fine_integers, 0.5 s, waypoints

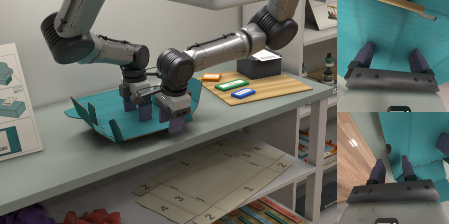R 285 10 45, 23 -2 -97, 97 -6 24, 40. L 475 2 15, 0 0 -100, -100 6 0, 86. Base. Camera -766 697 603, 77 -50 -39, -56 -83 -5
28510,956,4547,21551,20270,2409,4014,47467,181,1478,-21560,22825,-8,8574,0,0,0

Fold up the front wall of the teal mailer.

27676,798,2547,20828,19768,3380,4014,47332,263,620,-21623,22633,-124,8590,-8,-65,-1
